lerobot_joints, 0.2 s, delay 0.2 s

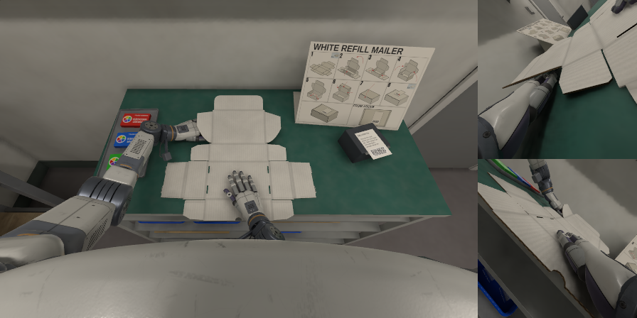R joints -23 8 -34 101 -43 -23 42, 361 -5 748, 37 14 -92, 86 32 39, 31, tips 56 104 74, 27 145 96, 4 155 100, -18 146 96, -40 123 86. L joints 34 15 -19 37 91 -56 -104, 632 161 754, 25 -30 -92, -34 86 -38, 29, tips 55 -104 74, 26 -142 98, 4 -153 102, -18 -145 97, -40 -123 85. Torso joints 791. Base. Head 0 60. Camera 116 1 1486, 50 0 -87, 0 -100 0
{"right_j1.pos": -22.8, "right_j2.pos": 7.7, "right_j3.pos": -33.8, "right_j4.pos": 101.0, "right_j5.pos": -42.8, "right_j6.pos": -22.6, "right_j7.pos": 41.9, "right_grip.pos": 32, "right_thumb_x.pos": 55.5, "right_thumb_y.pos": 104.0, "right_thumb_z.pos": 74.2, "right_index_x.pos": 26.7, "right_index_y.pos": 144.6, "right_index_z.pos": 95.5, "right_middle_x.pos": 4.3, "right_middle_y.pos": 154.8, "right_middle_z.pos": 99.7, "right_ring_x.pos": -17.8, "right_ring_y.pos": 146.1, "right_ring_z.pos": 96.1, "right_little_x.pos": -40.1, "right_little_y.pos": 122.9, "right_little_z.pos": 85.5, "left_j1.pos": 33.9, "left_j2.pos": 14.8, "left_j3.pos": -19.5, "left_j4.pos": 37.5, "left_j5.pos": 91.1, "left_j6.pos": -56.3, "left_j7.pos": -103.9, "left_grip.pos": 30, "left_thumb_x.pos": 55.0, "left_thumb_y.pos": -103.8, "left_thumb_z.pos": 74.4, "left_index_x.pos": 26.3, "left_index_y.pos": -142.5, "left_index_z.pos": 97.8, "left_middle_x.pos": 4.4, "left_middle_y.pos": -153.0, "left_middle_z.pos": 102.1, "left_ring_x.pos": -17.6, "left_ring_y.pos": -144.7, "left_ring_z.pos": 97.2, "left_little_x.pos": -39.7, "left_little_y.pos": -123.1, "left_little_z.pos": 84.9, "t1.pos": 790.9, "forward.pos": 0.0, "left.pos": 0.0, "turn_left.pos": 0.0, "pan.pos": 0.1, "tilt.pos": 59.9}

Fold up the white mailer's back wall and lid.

{"right_j1.pos": -21.7, "right_j2.pos": 8.7, "right_j3.pos": -34.9, "right_j4.pos": 100.7, "right_j5.pos": -40.1, "right_j6.pos": -25.2, "right_j7.pos": 41.1, "right_grip.pos": 16, "right_thumb_x.pos": 55.8, "right_thumb_y.pos": 103.8, "right_thumb_z.pos": 74.3, "right_index_x.pos": 26.7, "right_index_y.pos": 138.9, "right_index_z.pos": 101.5, "right_middle_x.pos": 4.3, "right_middle_y.pos": 149.7, "right_middle_z.pos": 105.6, "right_ring_x.pos": -17.9, "right_ring_y.pos": 141.0, "right_ring_z.pos": 102.3, "right_little_x.pos": -39.6, "right_little_y.pos": 122.3, "right_little_z.pos": 86.2, "left_j1.pos": 36.0, "left_j2.pos": 16.5, "left_j3.pos": -23.8, "left_j4.pos": 42.6, "left_j5.pos": 89.9, "left_j6.pos": -69.7, "left_j7.pos": -97.4, "left_grip.pos": 31, "left_thumb_x.pos": 55.9, "left_thumb_y.pos": -103.9, "left_thumb_z.pos": 74.2, "left_index_x.pos": 27.4, "left_index_y.pos": -144.4, "left_index_z.pos": 95.8, "left_middle_x.pos": 4.5, "left_middle_y.pos": -153.2, "left_middle_z.pos": 102.0, "left_ring_x.pos": -17.5, "left_ring_y.pos": -144.6, "left_ring_z.pos": 97.8, "left_little_x.pos": -39.7, "left_little_y.pos": -123.1, "left_little_z.pos": 84.9, "t1.pos": 790.5, "forward.pos": 0.0, "left.pos": -0.1, "turn_left.pos": 0.0, "pan.pos": 0.1, "tilt.pos": 59.9}
